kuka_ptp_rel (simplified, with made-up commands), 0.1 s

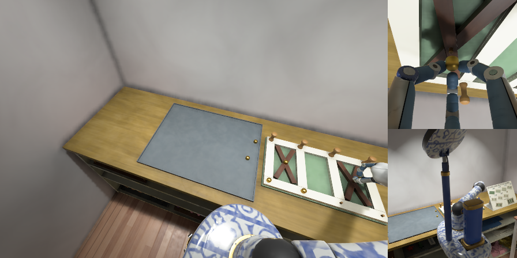R joints 73 70 53 63 -38 54 -107, 536 -431 76, 32 9 -94, 21 96 17, 13, tips 0 -18 146, 15 9 146, -6 4 142. Torso joints 577. Base. Camera 12 174 776, 60 21 -78, 33 -94 0

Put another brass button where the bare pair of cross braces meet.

PTP_REL {A1 -0.01, A2 0.10, A3 0.02, A4 -0.18, A5 0.02, A6 0.09, A7 -0.11}
GRIP(0.0)
SET_base({forward -0.2, left -0.8, turn_left 0.03})
